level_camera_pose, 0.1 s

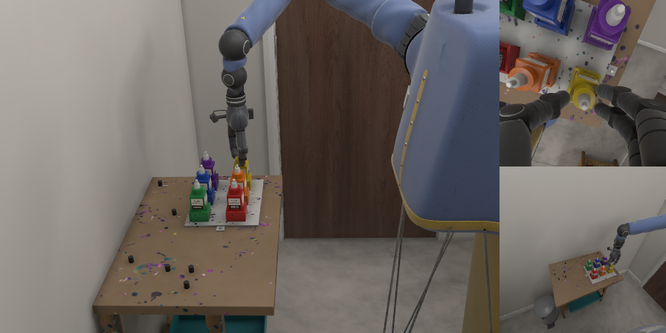R -81 824 1665, 0 100 0, -18 0 98, 35, tips 0 -30 177, 15 28 178, -15 28 178. Base. Camera 946, -3 46 89, 100 6 0
R480706666500600500482500598035t500500500i500500500m500500500 B500500500

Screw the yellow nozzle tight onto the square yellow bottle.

R480706666500600500483500599034t500503500i500498500m500497500
